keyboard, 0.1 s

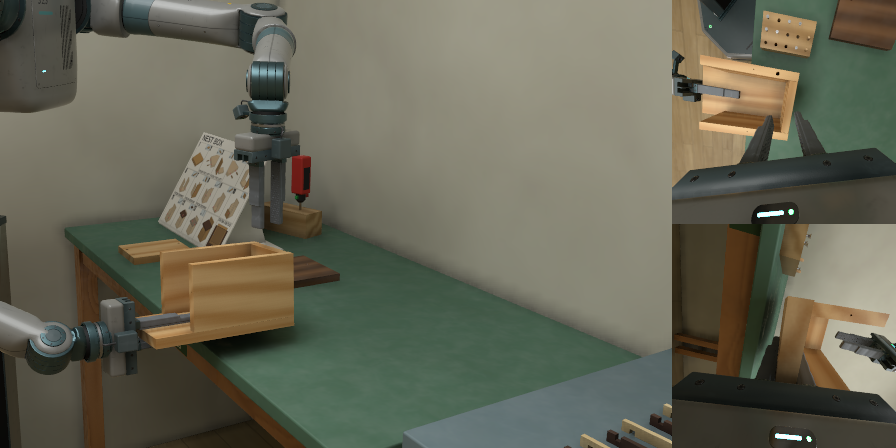R -245 551 1390, 84 3 54, -3 -99 10, 18. L -119 368 1475, 0 100 1, 63 0 78, 39. Base. Camera 599, 1 25 97, 100 -3 0

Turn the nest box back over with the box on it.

R> d6 r7 s6 k6 l4 x18 L> a4 r6 w3 q7 x3
